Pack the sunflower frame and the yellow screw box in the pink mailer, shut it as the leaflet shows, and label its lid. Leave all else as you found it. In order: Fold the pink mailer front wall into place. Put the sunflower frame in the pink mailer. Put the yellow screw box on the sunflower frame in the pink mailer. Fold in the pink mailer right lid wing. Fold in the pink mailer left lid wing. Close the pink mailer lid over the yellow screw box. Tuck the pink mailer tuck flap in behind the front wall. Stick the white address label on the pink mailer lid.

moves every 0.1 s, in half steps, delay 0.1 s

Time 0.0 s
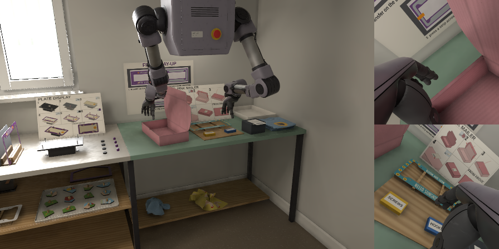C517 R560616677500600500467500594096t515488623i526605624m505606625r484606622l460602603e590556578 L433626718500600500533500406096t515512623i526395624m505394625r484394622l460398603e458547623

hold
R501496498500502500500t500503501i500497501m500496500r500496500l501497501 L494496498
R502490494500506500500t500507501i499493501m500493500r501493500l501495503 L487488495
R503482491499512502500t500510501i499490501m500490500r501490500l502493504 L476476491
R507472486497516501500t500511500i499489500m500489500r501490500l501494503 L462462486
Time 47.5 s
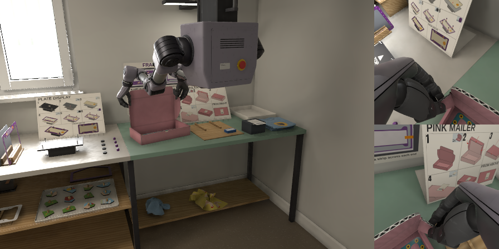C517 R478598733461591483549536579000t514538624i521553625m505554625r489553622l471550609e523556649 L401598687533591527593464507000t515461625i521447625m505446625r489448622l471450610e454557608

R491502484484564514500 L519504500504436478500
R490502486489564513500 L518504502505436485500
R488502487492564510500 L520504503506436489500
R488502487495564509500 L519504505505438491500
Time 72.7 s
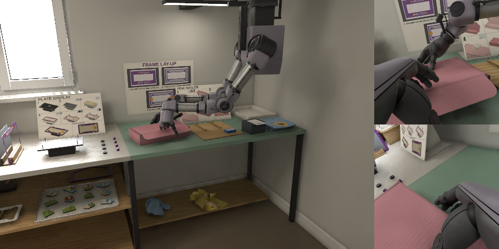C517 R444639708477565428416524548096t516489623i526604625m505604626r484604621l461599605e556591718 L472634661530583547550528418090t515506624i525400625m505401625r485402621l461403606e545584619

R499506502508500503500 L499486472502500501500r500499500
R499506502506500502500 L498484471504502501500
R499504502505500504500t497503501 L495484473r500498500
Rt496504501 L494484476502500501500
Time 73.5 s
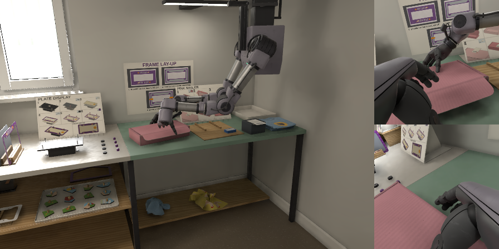C517 R443640708475569432415519550096t518485622i526604625m505604626r484604621l461599605e557591717 L471628652529582549549531418090t515506624i525400625m505401625r484400621l461403606e545585612

Rt493509502
Rt493510502
Rt492511502
R503504499t492512503 L504502501496500499500
R505502498502500501500 L509504503493500495500
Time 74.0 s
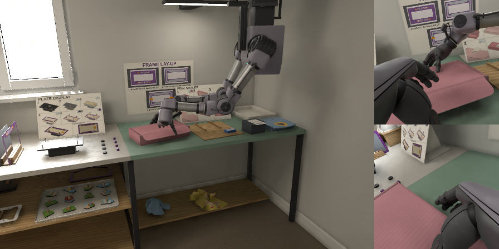C517 R443639708475568431415519550096t517486622i526604625m505604626r484604621l461599605e557591717 L471628652529582549549531418090t515506624i525400625m505401625r484400621l461403606e545585612

R508498495500502500500t493513503 L515510505488500491500
R509496493498502499500 L519516507483502489500
R510494491496500499500 L521524506481502489500
R508492490496500499500 L520534503483502489500
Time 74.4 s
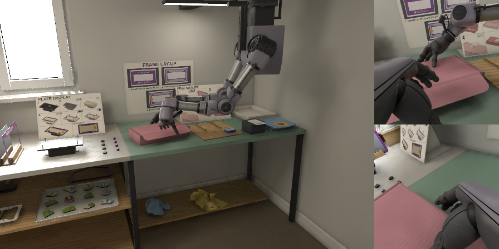C517 R445638707475568431416521550096t513493624i526604625m505604626r484604621l461599605e558591716 L474631653534585541550521416090t515506624i525400625m505401625r484400621l461403606e547585615

R505494491t498503500 L516546502489502494500
R504498495t500500499 L510550497
Rt503494499 L504552495501500503500
R501500496t505492499i500498501 L503550497504500501500r500501501
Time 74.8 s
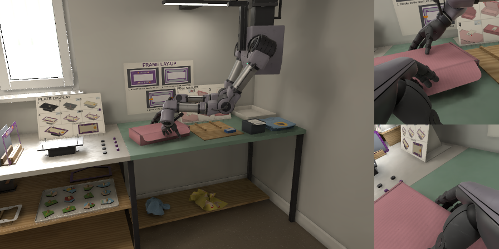C517 R446637706476567430416522550091t510499625i526605624m505604626r484604621l461599605e559592715 L477639653538586534550512414090t515506624i525400625m505401625r484400621l461403606e547585617

Rt504493499 L501540504506500502500
R501500498498500499500t503496499i500496501 L496526511507498505500
Rm500499500 L491508518509500505500m500499500r500495499
R500500500496500499500i499494502 L490498522511500506500
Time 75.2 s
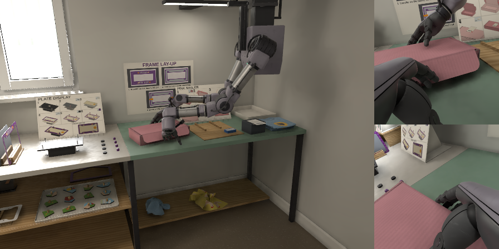C517 R446637705475567430416522550096t514491624i526607624m505605626r484604621l461599605e559592715 L477647653535585538550517415089t515506624i525400625m505402625r485405623l461404606e545584615

R500498500495500496500 L487492523511500506500m500497500r499493499l500499499
R501500496495498496500i499490503m500495500 L488488521511502506500m500496500r499491499
R502502494i499488504 L489488517509502505500m500495500r499490498l499497499
R502502494496498499500i499487504m500493500 L493490512m500494500r499488498
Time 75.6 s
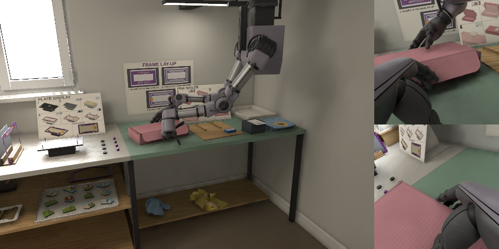C517 R445636706475566429417524551096t515489623i526610623m505609625r484605621l461599605e559592716 L475647656533584544549525417089t515506624i525400625m505404625r485407623l462406607e543583615

Ri499487504m500493501 L495492509r499487497l499497499
Ri499486504 Lm500495499r499488497
Rm500494501 Lm500495499r499489497
Ri499487503m500495501 Lr499489497
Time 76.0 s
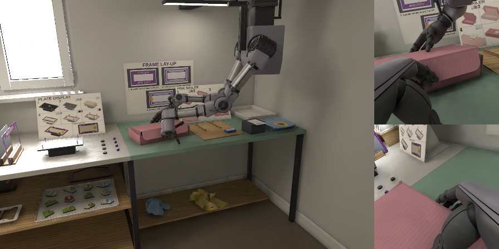C517 R445636706476565428417525550096t515489623i526606624m505605625r484605621l461599605e559592716 L475646657532583545549526417090t515506624i525400625m505401626r485402622l461403606e543583615

Ri499487503
Rm500496501 Lm500498500
Rt499501500i499488503
Rt499502501 Lm500499500r499492498
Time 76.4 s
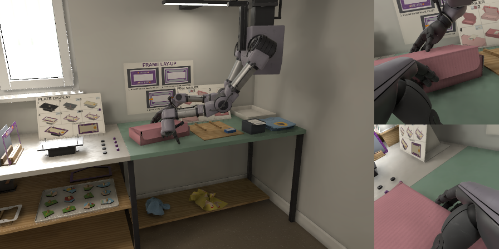C517 R445636706476565428417525550096t516488623i526604625m505603625r484605621l461599605e559592716 L475646657532583545549527417091t515506624i525400625m505399625r484400621l462404606e543583615

R502502494497498497500i499487503 L495492507501500503500
R502500494493498495500i499485504m500498501 L495488509503500503500
R501498496491498495500i499485503 L494482511m500499500
R501498498489498494500t499502500 L494474511504500501500m500499500r499492499
R501498498486498493500 L491466512504500501500m500499500
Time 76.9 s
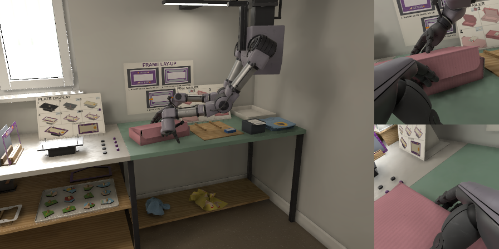C517 R445635706477563426418528549096t515489623i526603625m505603626r484605621l461599605e558591717 L474644658531583546549528417091t515506624i525400625m505400625r484400621l462404606e544583616

R500498500486498491500m500499500 L491462514505500504500m500499500r499493499
R500498500488498493500t498503501m500500499 L490462516m500499500
R499498497491498497500t498504501 L491466514506502502500
R501500496494498498500t498505501m500501500 L494474511504502501500
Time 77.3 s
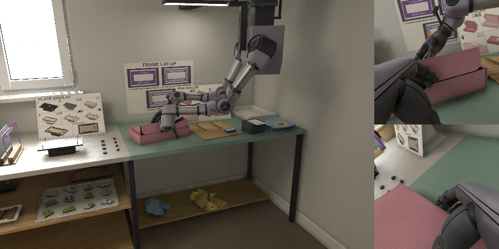C517 R445634707480557420420538546096t516488623i525600626m505602626r484605621l461599605e556590721 L473637660529583548549530418090t515506624i525400625m505401626r485401622l462404606e546585617

R504504495497498497500t497505501m500502500 L497482508r499492497
Rt497507501 L498490506
hold
Lm500499499
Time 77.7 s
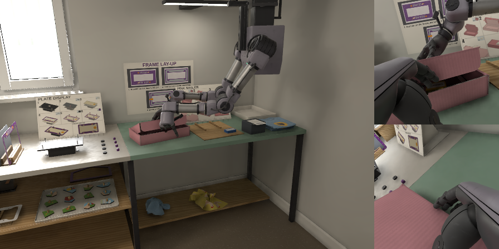C517 R445633707482554418420540544096t516488623i525595627m505604625r484605621l461599605e555590722 L472634661529582549548531418090t515506624i525400625m505401626r485401622l462404606e546585617

Lr499491498
Rt496506501
hold
Lr499491498
Rt495506501
Lm500499500
hold
R504510495
Rt494506501 Lm500499501r499491498
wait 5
Rt494507501
Lm500500499
hold
Rt493507501
hold
hold
hold
Lr499490498
hold
hold
hold
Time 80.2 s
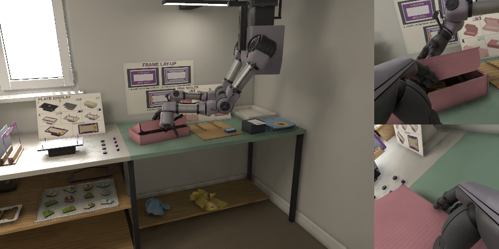C517 R444633707482554418420541545096t515488623i525594627m505604625r484605621l461599605e554590722 L472634661530582549548531418090t515506624i525400625m505401625r484400622l462404606e546585617

Lr499491498
hold
hold
hold
Rt493507500
hold
Lr499491497
hold
Rt493506501 Lm500500501
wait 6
Lm500500499
hold
hold
hold
L498494506
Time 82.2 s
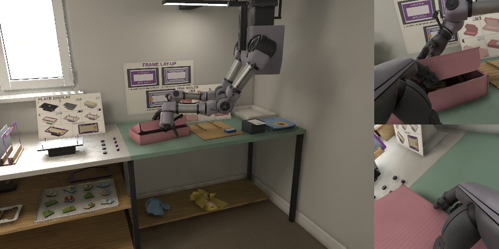C517 R444633707482554418420541544095t515489623i525594627m505604625r484605621l461599605e554590722 L472634661530582549548531418090t515506624i525400625m505401625r485401622l462404606e546584617

L497494508
L495494509
R506512494503498503500 L494494511
R506514494 L494494511
R507516492505500504500 L494494511m500498501
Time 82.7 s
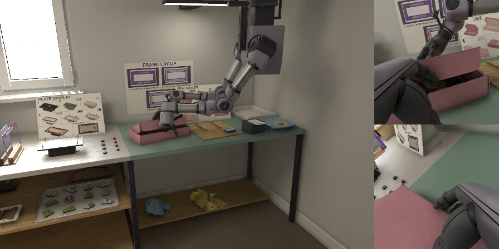C517 R444633707482554418420540544094t515490623i525594627m505604625r484605621l461599605e554590722 L472634661530582549548531418089t515506624i525400625m505402625r485401622l462404606e545584618

R507518492508500503500 L495496509r499491498
R507520492508498503500 L495498507499500502500m500496500
R507522492509498505500 L495498507498502499500
R510524491509500505500 L495498507r499493498
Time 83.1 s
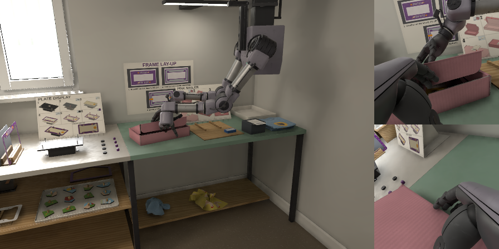C517 R444634707481557420419537546095t514489623i525593627m505604625r484605621l461599605e555590721 L472635662530582548549530418089t515506624i525400625m505403626r484399622l462404606e544584618

R510526491509500503500i500496501 L498498506499502502500m500495499
R510528491509498503500 L498496506499500502500m500494499r499494499
R510530489509498503500 L498494506500500500500
R512530490509500503500i500499500 L498492506500502500500m500493499r500495499
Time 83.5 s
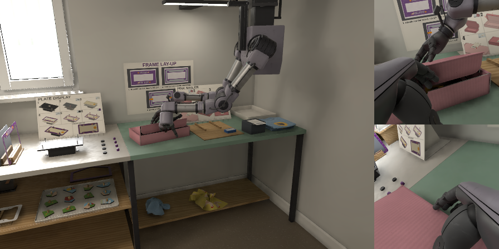C517 R444634707478560423418531548096t516487622i525592628m505604625r484605621l461599605e556591719 L472636662531583546549528417089t515506624i525400625m505404626r484398622l462404606e544583619

R512530490 Lm500492498r500496498
R510530489506500500500t491508501i500501500 L496490505501502503500m500491498r500496498
R510530489i500501500 Lm500490498r500496498
Rt490509501 Lm500489498
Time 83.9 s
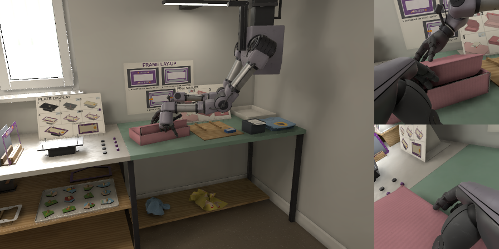C517 R444635707477562425417528548096t516487622i524591627m505604625r484605621l461599605e557591718 L472636662532583546549526417088t515506624i525400625m505405626r484400622l462404606e544583619

Ri500503500 Lm500488498
Ri500503499 Lm500487498r500495499
Rt490509501i500504499
Rt489509501i501505499 Lm500486497r500496499
Lm500486497
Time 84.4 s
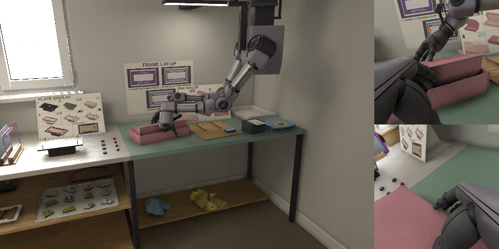C517 R444635707477562425417527548096t516487622i525593627m505604625r484605621l461599605e557591718 L472636661532583545549526417089t515506624i525400625m505404626r484399622l462404606e544583619

Ri500505499 Lm500485497
Ri501505499 Lr500497499
Rt488509500i500503499 Lm500484496
hold
Ri500498500 Lm500484496r500498499
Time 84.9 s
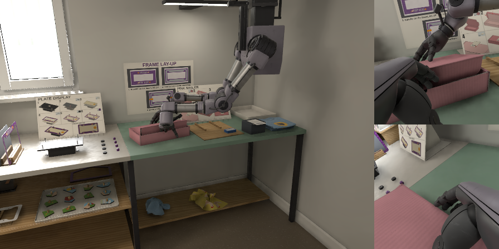C517 R444636707478562425417529548096t516488623i525601626m505604625r484605621l461599605e556591718 L472637661532583545549526417089t515506624i525400625m505404626r484399621l462404606e544583619

Ri499495501 Lm500483496
Rt488506500i499493502 Lm500482496r500498500
Ri499491503
Ri499489503 Lm500481496
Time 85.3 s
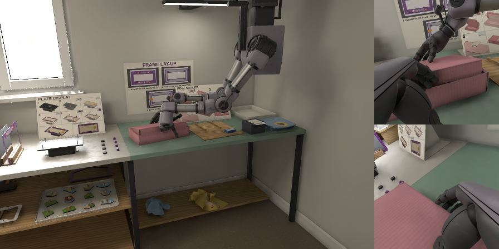C517 R444636707478563425417529549096t515490623i526604624m505604625r484605621l461599605e557591718 L472636661532583545550526417089t515506624i525400625m505404625r484400621l462404606e544583618

Ri499488503 Lm500480496
hold
Rt488507500i499488503 Lm500480496
Ri499487503 Lm500479495r500499499
hold
Lm500479495
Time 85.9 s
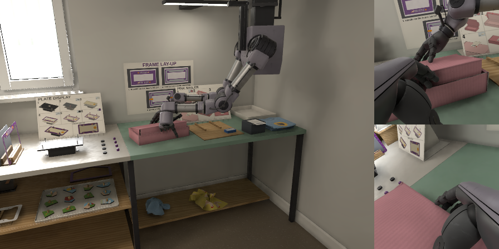C517 R444636707477563426418528549096t515489623i526602625m505604625r484605621l461599605e557591718 L472636661532583545549526417089t515506624i525400625m505403626r484400621l462404606e544583618

Lr500499500
Lm500478495
hold
Lm500478494
Lm500478494
hold
Lm500477494
hold
Lr500500501
Lm500477493
Lr500501500
Lm500476493
L495490513
hold
hold
hold
Lm500475493
hold
hold
hold
Lm500475493
Rt487507500
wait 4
Rt488507500
L495490513m500475492
R512522491 L496490511
R512522491505498504500 L497490509
R509524493507498505500 L497488508m500476493
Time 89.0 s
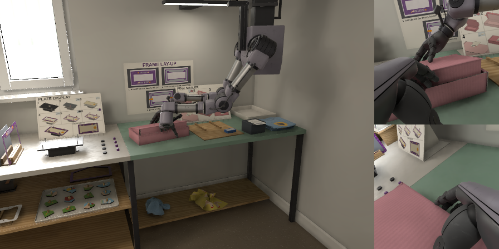C517 R444636707477563426418529549096t515489623i526602626m505604625r484605621l461599605e557591718 L472636661532583545549526417090t515506624i525400625m505400625r485401622l462404606e544583618

R508524495509496505500 L499486504
R508524496509496505500 L500484500
R507524498509498505500 L500484494m500482494
R505520498509498505500t496503501 L502486484m500492498
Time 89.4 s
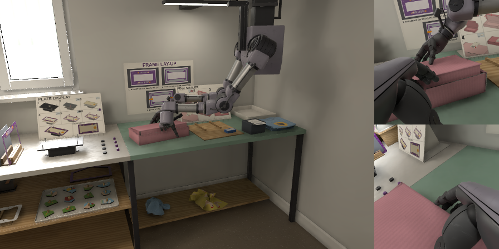C517 R444637708476565428417525550096t509491622i525601626m505604625r484605621l461599605e557591718 L472635660531583546549527417096t515506624i525400625m505389623r485401622l462404606e545584618

R505512498507498505500t500503501 L501486473502500501500m500516505
R505512498507498505500t502504501i500496500 L498484470504500501500m500521506
R506512496t503504501i500497500 L498484471m500518504
R506512494505500504500t502505501i500499500 L496486475501500503500
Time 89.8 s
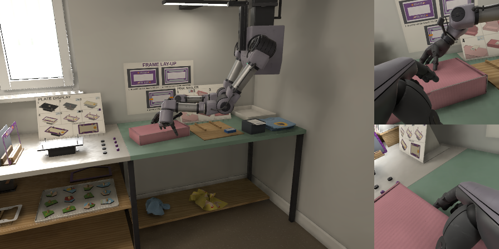C517 R444639709475567431416521551094t509490623i525594627m505604625r484605621l461599605e558591717 L472631656531583547549529418095t515506624i525400625m505392624r485401622l462404606e546585614

R505512493t502504501i500499500 L497488480501500503500
L499494485502500501500
R503510492504500501500t500504501i500499500 L498496489
hold
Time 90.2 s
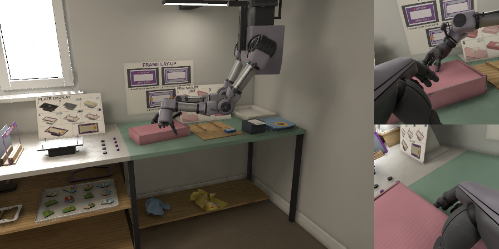C517 R444639708474568432416519551094t515490623i525595627m505604625r484605621l461599605e558591716 L471629652529583548548531418090t515506624i525400625m505400625r485401622l462404606e545585611

hold
hold
Ri500498501
hold
hold
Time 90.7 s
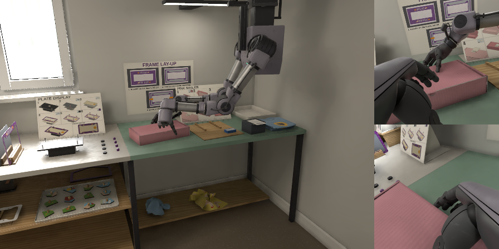C517 R444639708474569432416518550095t516490623i525595627m505604625r484605621l461599605e558591716 L471628651529583548548531418091t515506624i525400625m505400625r485401622l462404606e545585611

Ri500498500 L503502497
Ri500499500
Rt497505501i500501500
Ri500501500 L501500498
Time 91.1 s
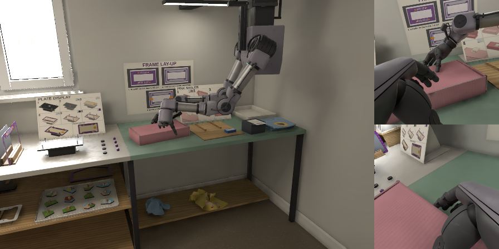C517 R444639708474569432416518551095t516490623i525595627m505604625r484605621l461599605e558591716 L471629651530582548548531418091t515506624i525400625m505400625r485401622l462404606e545585611

hold
Ri500504499
R503504497i501507498 L497496497
R504496499499502502500i501509498 L490486492498500499500
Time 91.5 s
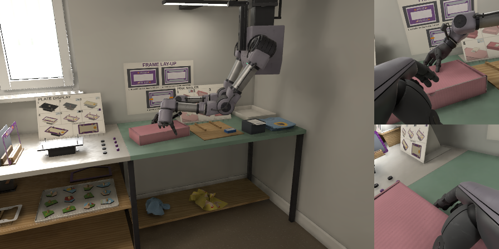C517 R444639708475569432416518550095t516490623i525596627m505604625r484605621l461599605e558591716 L471629651530582548548531418091t515506624i525400625m505400625r485401622l462404606e545585611

R506482506498502499500 L479472486495502496500
R508462513496502499500t498502500i500503499 L467454480489502494500
R516444521494502498500t501506502i500498501m500497500r500496500l501497502 L458444476488502493500
R535434526t502508501i499493501m500494500r501493500l501494503 L456442474488502493500
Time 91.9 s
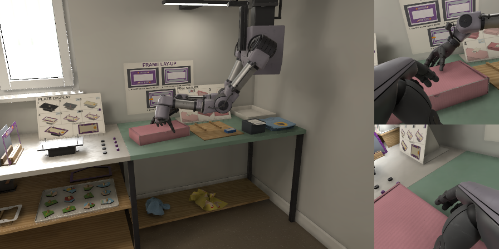C517 R446635709474568431416520551095t513494624i526604625m505604625r484605621l461599605e560592717 L467623648532584545548526416090t515506624i525400625m505400625r485401622l462404606e540582610

R556432529498500499500t502510501i499490501m500490500r501490500l502492504 L466452477489500494500
R572436530500500500500t501508500i499491500m500489500r501489500l502491503 L479470486493500495500
R580446533499504497500t501507499m500489500r501489500l502491502 L490484492
R573458533493508491500t500508499i500496498m500489500r501489500l502491501 L497494497
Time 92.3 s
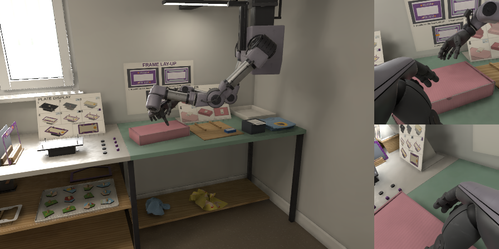C517 R457621715474567431417521552075t515504625i525593627m505595625r485594621l463591608e570596722 L459613643536585538549518414090t515506624i525400625m505400625r485401622l462404606e532574609

R556476533485514484500t500509499i499493499m500489500r501489500l502491500
R536492536475522476500t500510500i499491500m500489500r501489500l502491500 L497500501
R521506537465528468500t500511500i499490500m500489500r501489500l502490500
R510516538459532462500t500510500i499489500m500489500r501489500l502490500
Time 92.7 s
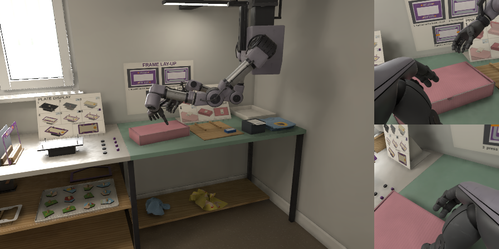C517 R469615722473563427427536558054t515514624i524586625m505581625r486581621l465579609e580597731 L459612643536585538549517414090t515506624i525400625m505400625r485401622l462404606e531573609

R503520537457534459500t500509500i499489500m500488500r501489500l501494500
R503522537457534459500t500508500i499489500m500495500r500495500l501495500
R505522534461532460500t500502500i499490500m500495500r500495500l501496500
R504518529465528466500t500503500i500495500
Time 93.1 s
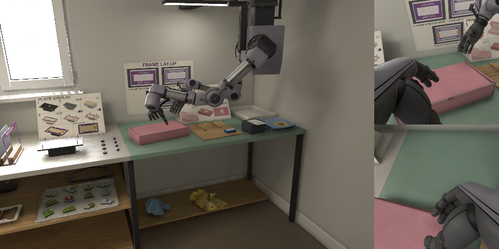C517 R471618730468546417458572555030t515525624i523573625m505568625r487568621l467570609e578593745 L459612643536585538549518414090t515506624i525400625m505400625r485401622l462404606e531573609

R503512522473522473500i500499500m500499500
R503510516483516481500t501512497i500495499m500497499
R503506510491510490500t500501500i500498500m500499500
R501502504495504496500t500506498i500496499m500497499
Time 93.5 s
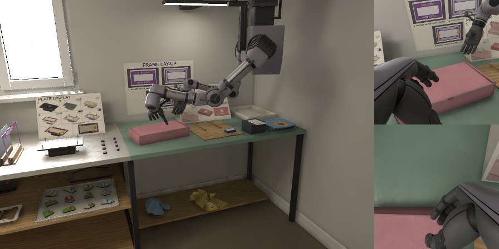C517 R471621735462535415483588544022t515529624i522567625m505566625r488566621l468566609e577590752 L459612643536585538549518414090t515506624i525400625m505400625r485401622l462404606e531573609

Rt499495501i500501500m500501500
hold
Rm500501501
Rt500498501 B499501499
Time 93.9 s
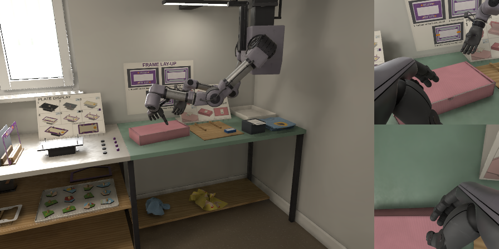C517 R471621736461534414486590542020t515530624i522565625m505565625r488566621l468566609e576590753 L459612643536585538549518414090t515506624i525400625m505400625r485401622l462404606e531573609

B496505495
B491510488
B486515481
B481521475
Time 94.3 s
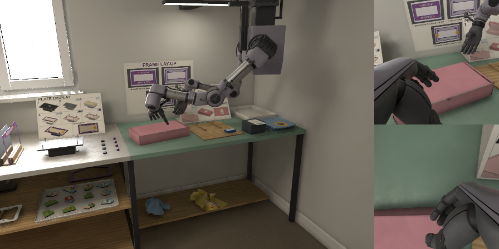C517 R474621736459534415486590542022t515528624i522565625m505565626r488566621l468566609e580590752 L460612643537585537547518414090t515506624i525400625m505400625r485401622l462404606e532573608

B476526469
B472531462
B469535457
B466539453
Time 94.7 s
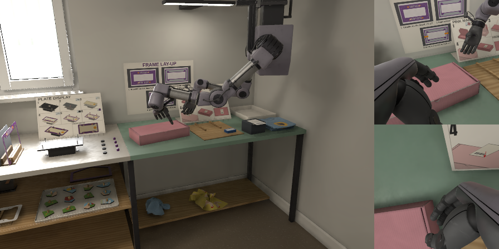C517 R491621736452534419490590543022t515528625i522565625m505565626r488566621l468566609e598590742 L469612645540585534539517409090t515506624i525400625m505400625r485401622l462404606e537573604

B462543449
B460546445
B458549442
B456551440
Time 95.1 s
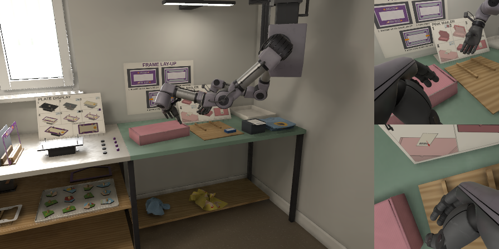C517 R520621733440534428497590544022t515528625i522565625m505565626r488566621l468566609e626590723 L483612647545585527524517405090t515506624i525400625m505400625r485401622l462404606e544573595

B455553438
B455553437
B453555434
B454553436
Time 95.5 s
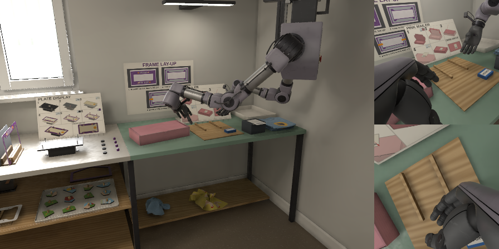C517 R553621724427534441506590544022t515528625i522565625m505565626r488566621l468566609e655590693 L501612646549585518506518402090t515506624i525400625m505400625r485401622l462404606e551573584

B455553438
R498500499 B457551440
B458549442
B459547443
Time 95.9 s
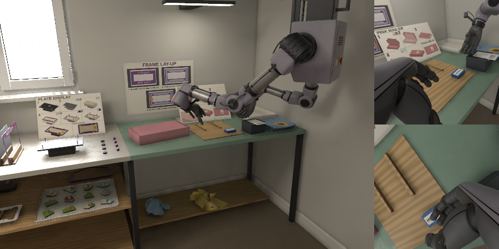C517 R584621708417534455514590542022t515528625i522565625m505565626r488566621l468566609e679590659 L518612641552585508487517402090t515506624i525400625m505400625r485401622l462404606e555573571

B461545446
B464541451
B468536457
B471532461
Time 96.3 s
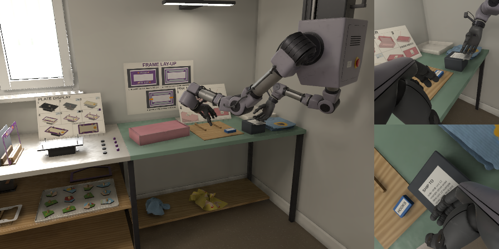C517 R608621690411534470521590539022t515528625i522565625m505565626r488566621l468566609e693590626 L532612635552585500471517406090t515506624i525400625m505400625r485401622l462404606e557573560

B476527467
B480522473
B485516480
B489511486
